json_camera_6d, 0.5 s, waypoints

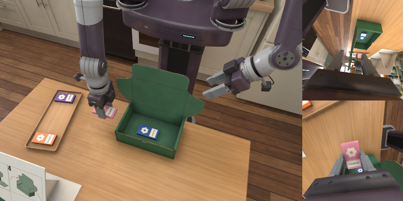R -173 36 776, -2 62 78, 31 -74 60, 45. L 187 -41 654, -62 31 72, -34 72 -60, 54. Base. Camera 741, 1 -63 -78
{"right": {"position": [-0.173, 0.036, 0.776], "rotation": [-0.952, -0.253, 0.173, 0.305, -0.742, 0.597], "gripper": 0.045}, "left": {"position": [0.187, -0.041, 0.654], "rotation": [0.710, 0.615, 0.343, -0.336, 0.724, -0.603], "gripper": 0.054}, "base": [0.000, 0.000, 0.000]}

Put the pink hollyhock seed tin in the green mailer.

{"right": {"position": [-0.023, 0.070, 0.767], "rotation": [-0.951, -0.248, 0.183, 0.308, -0.743, 0.594], "gripper": 0.035}, "left": {"position": [0.188, -0.041, 0.654], "rotation": [0.712, 0.612, 0.344, -0.335, 0.726, -0.600], "gripper": 0.054}, "base": [0.000, 0.000, 0.000]}
